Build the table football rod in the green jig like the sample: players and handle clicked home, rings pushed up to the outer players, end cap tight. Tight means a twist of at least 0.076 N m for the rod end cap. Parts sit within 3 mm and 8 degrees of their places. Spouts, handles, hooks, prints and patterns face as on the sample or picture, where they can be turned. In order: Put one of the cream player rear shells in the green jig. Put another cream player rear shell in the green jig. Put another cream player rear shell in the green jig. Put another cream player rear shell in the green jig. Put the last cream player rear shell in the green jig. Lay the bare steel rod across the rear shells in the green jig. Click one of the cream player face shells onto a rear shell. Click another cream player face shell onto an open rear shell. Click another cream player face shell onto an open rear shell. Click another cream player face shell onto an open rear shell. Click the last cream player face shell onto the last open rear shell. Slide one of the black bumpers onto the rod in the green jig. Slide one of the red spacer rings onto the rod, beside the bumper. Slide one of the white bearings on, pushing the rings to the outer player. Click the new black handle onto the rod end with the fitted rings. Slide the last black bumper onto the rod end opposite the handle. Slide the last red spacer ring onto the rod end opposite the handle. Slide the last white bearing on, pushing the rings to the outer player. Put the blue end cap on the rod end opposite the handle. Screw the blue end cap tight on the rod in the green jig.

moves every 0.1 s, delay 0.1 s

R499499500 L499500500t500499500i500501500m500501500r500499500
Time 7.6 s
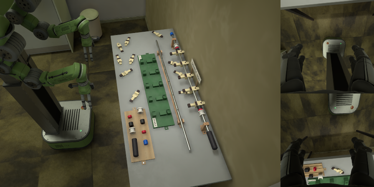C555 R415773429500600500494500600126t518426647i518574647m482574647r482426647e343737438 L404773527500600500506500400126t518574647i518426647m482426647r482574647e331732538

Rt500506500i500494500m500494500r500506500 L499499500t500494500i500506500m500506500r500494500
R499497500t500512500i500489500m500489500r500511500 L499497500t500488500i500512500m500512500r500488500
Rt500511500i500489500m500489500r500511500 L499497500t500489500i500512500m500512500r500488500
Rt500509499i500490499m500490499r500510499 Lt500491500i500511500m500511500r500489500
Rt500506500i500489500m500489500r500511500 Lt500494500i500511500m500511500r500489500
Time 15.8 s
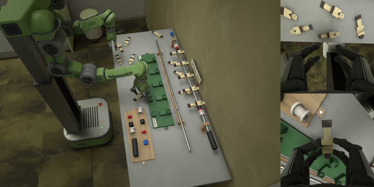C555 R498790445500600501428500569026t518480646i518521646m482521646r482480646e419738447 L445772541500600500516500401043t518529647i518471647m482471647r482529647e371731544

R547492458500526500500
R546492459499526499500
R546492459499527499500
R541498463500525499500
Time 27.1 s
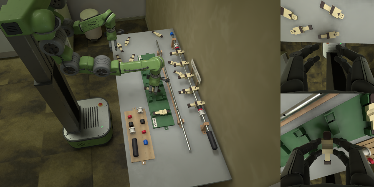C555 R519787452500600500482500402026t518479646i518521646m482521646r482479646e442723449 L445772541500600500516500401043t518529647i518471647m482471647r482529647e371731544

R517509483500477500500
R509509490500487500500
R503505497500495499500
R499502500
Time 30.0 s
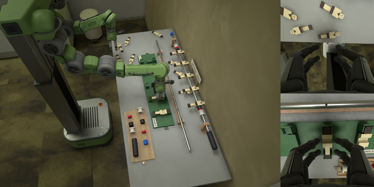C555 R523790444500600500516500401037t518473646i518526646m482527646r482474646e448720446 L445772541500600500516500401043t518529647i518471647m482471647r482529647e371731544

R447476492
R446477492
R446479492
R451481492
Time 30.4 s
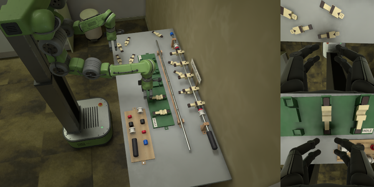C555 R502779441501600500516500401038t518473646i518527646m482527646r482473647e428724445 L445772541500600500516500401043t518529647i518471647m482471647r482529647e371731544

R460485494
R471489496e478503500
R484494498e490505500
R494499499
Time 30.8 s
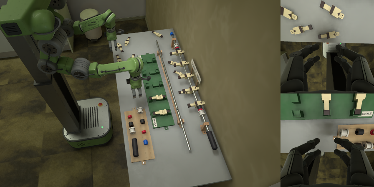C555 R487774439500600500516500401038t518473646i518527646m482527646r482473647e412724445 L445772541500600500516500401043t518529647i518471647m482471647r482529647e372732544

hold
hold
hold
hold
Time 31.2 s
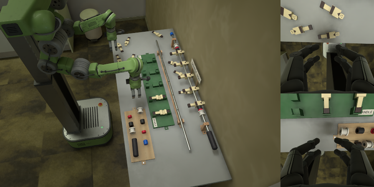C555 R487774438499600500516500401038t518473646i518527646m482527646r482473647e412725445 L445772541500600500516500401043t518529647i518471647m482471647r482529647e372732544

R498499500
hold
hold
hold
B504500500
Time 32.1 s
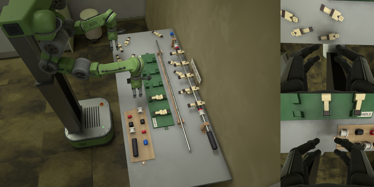C555 R490773439500600500516500401038t518473646i518527646m482527646r482473647e416725446 L449771541501600500516500401043t518529647i518471647m482471647r482529647e377732545

B550501500
B553501500
B553501500
B550501500
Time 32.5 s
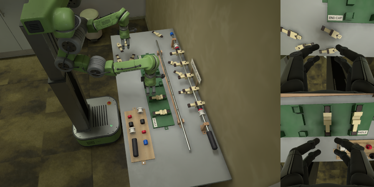C555 R512774443499600499516500401038t518473646i518527646m482527646r482473647e436725449 L470772546500600500516500401043t518529647i518471647m482471647r482529647e397732549

B545501500
R496498500 B538501500
B528501500
B517500500
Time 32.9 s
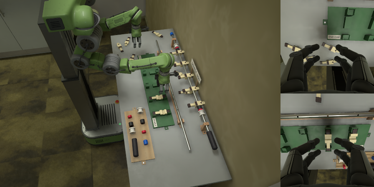C555 R531774447499600499516500401038t518473646i518527646m482527646r482473647e455724453 L490772549500600500516500401043t518529647i518471647m482471647r482529647e415732552

hold
hold
hold
hold
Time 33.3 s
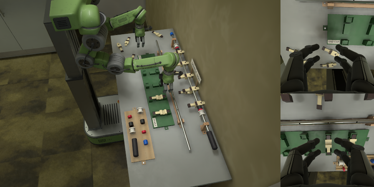C555 R535774447499600499516500401038t518473646i518527646m482527646r482473647e459724454 L494772550500600500516500401043t518529647i518471647m482471647r482529647e419732553

hold
hold
hold
hold
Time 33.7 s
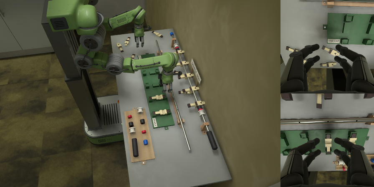C555 R535774447499600499516500401038t518473646i518527646m482527646r482473647e460725454 L493772550500600500516500401043t518529647i518471647m482471647r482529647e420732553

hold
hold
L503502507500492500500
L510505516500484500500
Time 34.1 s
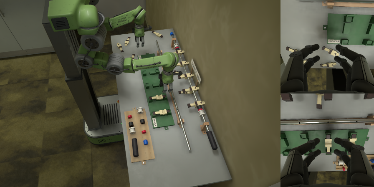C555 R535774447499600499516500401038t518473646i518527646m482527646r482473647e460724454 L493772550500600500516500401043t518529647i518471647m482471647r482529647e420732553

L516508523500476500500e515504500
L519510528500470500500e518504502
L520511531500467499500
L519511531501467499500
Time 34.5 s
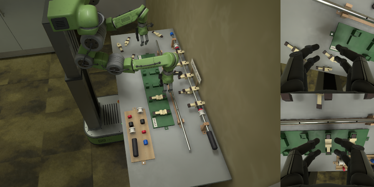C555 R535774447499600499516500401038t518473646i518527646m482527646r482473647e460725454 L500775558499600500547500412043t518529647i518471647m482471647r482529647e426733553

L518510530501467500500
L519510530501467500500
L520511531501467499500
L520511531501467499500
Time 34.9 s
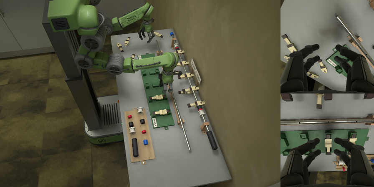C555 R535774447499600500516500401038t518473646i518527646m482527646r482473647e460725454 L508780572499600500583501444043t518529647i518471647m482471647r482529647e436737556

L520510531500467499500
L520510530500467499500
L519510530501468499500
L519510530501468500500
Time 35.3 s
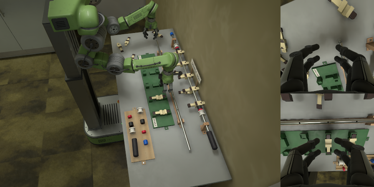C555 R535774447499600499516500401038t518473646i518527646m482527646r482473647e460725454 L517785585500600499600500490043t518529647i518471647m482471647r482529647e446741561

L519511530501467500500
L520511531501466499500
L520510530501467499500
L519510530500468499500
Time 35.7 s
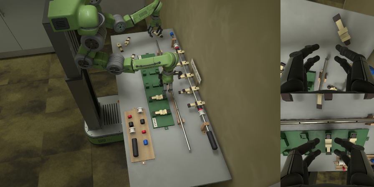C555 R535774447499600499516500401038t518473646i518527646m482527646r482473647e459725454 L526790598499600500593501538043t518529647i518471647m482471647r482529647e457741568

L517509526500471499500
L514507522501475499500
L508504513501485499500
L503501506501493499500
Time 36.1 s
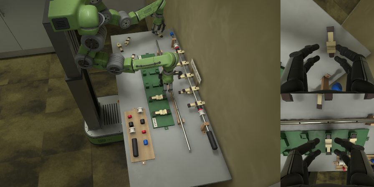C555 R535774448499600499516500401038t518473646i518527646m482527646r482473647e459725454 L534794609499600499569501573043t518529647i518471647m482471647r482529647e465739575

hold
hold
L499500499500500500500
hold
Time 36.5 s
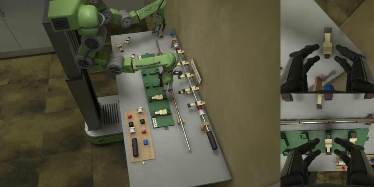C555 R535774447499600499516500401038t518473646i518527646m482527646r482473647e459725454 L535795611500600500564500577043t518529647i518471647m482471647r482529647e466738576

hold
hold
L500507499
L500515498
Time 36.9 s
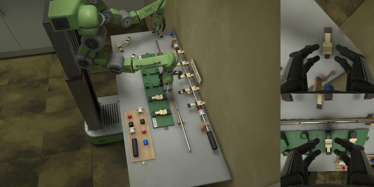C555 R535774447499600499516500401038t518473646i518527646m482527646r482473647e459725454 L535795611500600500564500577043t518529647i518471647m482471647r482529647e466738576

L500517498501500499500
L499514499
L499510500
L499507500500500500500
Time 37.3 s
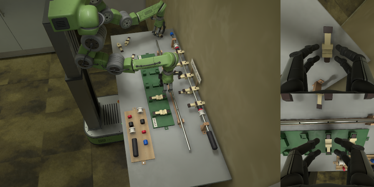C555 R535774447499600499516500401038t518473646i518527646m482527646r482473647e459725454 L535802611500600501564499577043t518529647i518471647m482471647r482529647e466740575

L499503500
hold
hold
Lt500495500i500505500m500505500r500495500
hold
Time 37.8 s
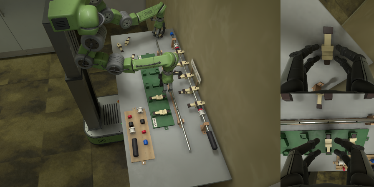C555 R535774447499600499516500401038t518473646i518527646m482527646r482473647e459725454 L535804611500600500564499577043t518529647i518471647m482471647r482529647e466740575

Lt500495500i500505500m500505500r500495500
Lt500495500i500505500m500505500r500495500
Lt500495499i500506499m500506499r500494499
Lt500486495i500520493m500520493r500480493
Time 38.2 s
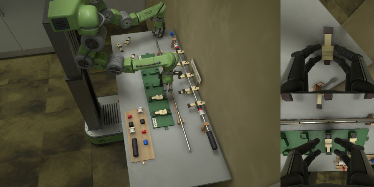C555 R535774447499600499516500401038t518473646i518527646m482527646r482473647e459725454 L535804611500600500564500577032t518523647i518476647m482476647r482524647e466740575

Lt500480492i500528488m500528488r500472488
Lt500483493i500524490m500524490r500476490
Lt500485495i500521492m500521492r500479492
Lt500487495i500520493m500519493r500480493
Li500518493m500518493r500481493
Lt500488496i500518494m500517494r500482494
Li500517494r500483494
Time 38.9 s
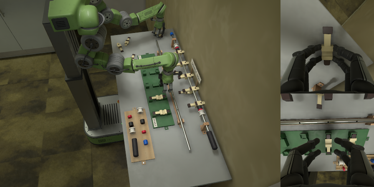C555 R535774447499600499516500401038t518473646i518527646m482527646r482473647e459725454 L535804611500600500564499577026t518520646i518479646m482479646r482521646e466740575

L499492500t500489496
L499479500i500516495m500516495
L496470489500497500500
L490470469500491500500r500484494
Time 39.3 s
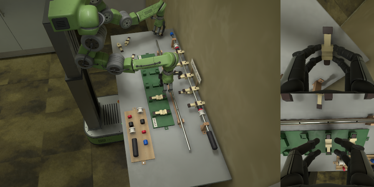C555 R535774448499600499516500401038t518473646i518527646m482527646r482473647e459725454 L535798611501600501563499577026t518521646i518479646m482479646r482521646e466739575

L485478453500486500500
L483486443499483501500t500490497m500516495r500485495
L483492440499482501500i500516495m500515495
L483495440499482501500
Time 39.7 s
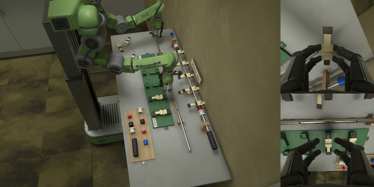C555 R535774447499600499516500401038t518473646i518527646m482527646r482473647e459725454 L529790591501600501546499589026t518521646i518479646m482479646r482521646e459743567

L483496440499482501500
L482496441499482500500i500514495r500486495
L482496441499482500500m500514495
L482495440499482501500t500491497
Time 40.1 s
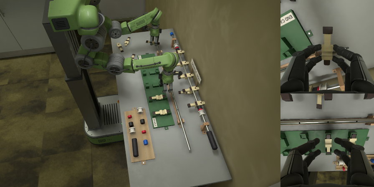C555 R535774447499600499516500401038t518473646i518527646m482527646r482473647e460725454 L522788566501600501521499598026t518521646i518479646m482479646r482521646e449747557

L482496440499482501500r500487496
L482497440499482501500i500513496m500513496e489500487
L483502445499483501500e491500489
L486508454499486500500e492503491
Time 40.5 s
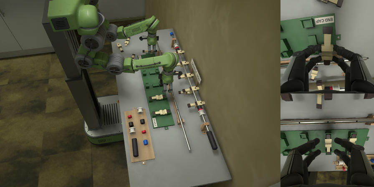C555 R535774447499600499516500401038t518473646i518527646m482527646r482473647e460725454 L516786541501600501495499600026t518521646i518479646m482479646r482521646e443749551

L489512470499491500500
L494509486
L498505497499499500500
hold
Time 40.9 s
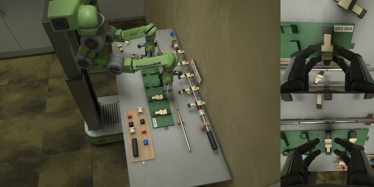C555 R535774447499600500516500401038t518473646i518527646m482527646r482473647e460725454 L512790530500600501484499599027t518521646i518479646m482479646r482521646e441750548

L500500501499500500500
hold
hold
hold
L499505501
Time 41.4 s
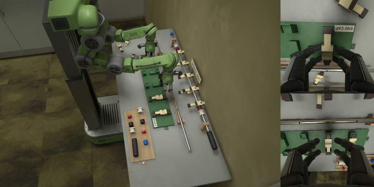C555 R535774447499600499516500401038t518473646i518527646m482527646r482473647e460725454 L513791531500600500484500599027t518521646i518479646m482479646r482521646e441750548

L500510502
L500511502
L499509501
L499507500
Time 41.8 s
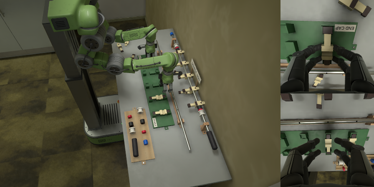C555 R535774447499600500516500401038t518473646i518527646m482527646r482473647e460725454 L513794531500600500484500599027t518521646i518479646m482479646r482521646e440752548

L499504500
L499502500
hold
hold
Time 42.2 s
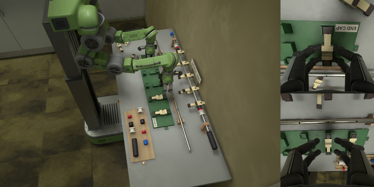C555 R535774447499600499516500401038t518473646i518527646m482527646r482473647e460725454 L513796531500600500484500599026t518521646i518479646m482479646r482521646e440752548

Lt500493498i500510497m500510497r500490497
L499499500t500498499i500503499m500503499r500497499
Lt500501500i500499500m500499500r500501500
Lt500501500i500499500m500499500r500501500
Lt500502500i500498500m500498500r500502500
Lt500502500i500498500m500498500r500502500
Lt500503500i500497500m500497500r500503500
Lt500503500
R500499504500501499500t500496500i500504500m500504500r500496500 L499496501500501500500i500498500m500498500r500502500
R505498515502507495500t500491500i500510500m500509500r500490500 L497485504500502500500r500502500
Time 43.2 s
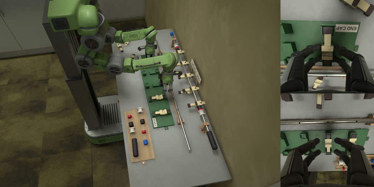C555 R535774447499600500516500401038t518473646i518527646m482527646r482473647e460725454 L513796531500600500484500599036t518526646i518474646m482475646r482525646e440752548

R510497529505514491500t500486500i500515500m500514500r500485500 L493474510500504500500i500499500m500499500
R515496543508520487500t500483500i500518500m500517500r500483500 L484469525500510500500
R519495553511524484500t500483500i500517500m500518500r500483500 L476469539500517500500
R521495558514526483500 L471470546500520500500
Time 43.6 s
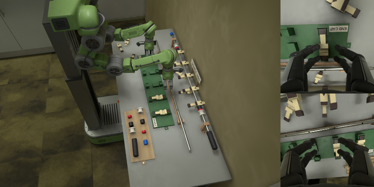C555 R540773458511599505498505400065t518459647i518540647m482540647r482460647e458730455 L510787536500600500492500600038t518527646i518473646m482473646r482527646e438749550

R521495559516526484500m500507500 L471472546501520500500
R522495558518525485500 L475477539501517501500
R522496558520525485500 L482484529501513501500
R523496557522524485500 L491492515501507501500
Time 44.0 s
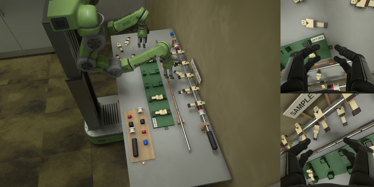C555 R550771483537592516466529411087t518448646i518551647m482552647r482449647e455739459 L499776554501600499519501598038t518527646i518473646m482473646r482527646e426741553

R523496557524523486500 L497497504501503501500
R523496558525521487500 L499500500
R522499557526520488500 L499500500
R521509555526518489500
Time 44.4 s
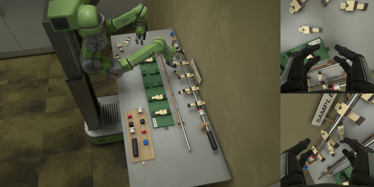C555 R560769508560575527448562441088t518448646i518551646m482552647r482448647e455745463 L497774558500600500526500597038t518527646i518473646m482473646r482527646e425738553

R518522548523514490500
R511534532516508493500
R504539514508504496500
R501528503e498506500 Le493479500
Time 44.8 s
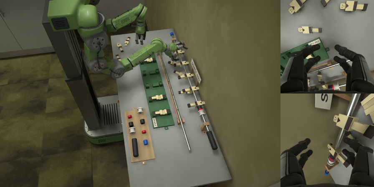C555 R568777527575558533448582475088t518448646i518551646m482552647r482448647e456750467 L496774558500600500526500597038t518527646i518473646m482473646r482527646e424738553

R500513499
R499502499
R498502499
hold
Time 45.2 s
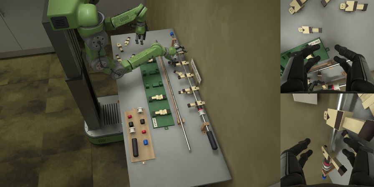C555 R569785528576556534449583477088t518448646i518551646m482552647r482448647e456751467 L496774558500600500526500597038t518527646i518473646m482473646r482527646e423733553

hold
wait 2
R500499499
hold
hold
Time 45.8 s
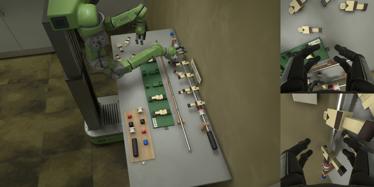C555 R569785528576556534449583477088t518448646i518551646m482552647r482448647e456751467 L496774558500600500526500597038t518527646i518473646m482473646r482527646e423733553

R500501499
R502507499
R504514498501500500500
R505516499
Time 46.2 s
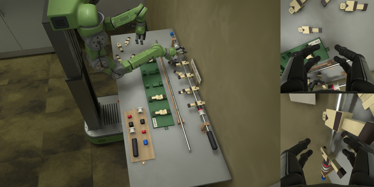C555 R570787528576556534449583477088t518448646i518551646m482552647r482448647e456751467 L496774558500600500526500597038t518527646i518473646m482473646r482527646e423733553

R505512500
R502506501
R499502502
R494501506
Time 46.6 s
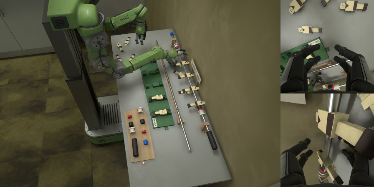C555 R572791528576555534449583478088t518448646i518551646m482550647r482448647e458751467 L497774558500600500526500597038t518527646i518473646m482473646r482527646e423733553

R491500510m500503500
R489500513m500504500
R489500514m500505500
R489500514
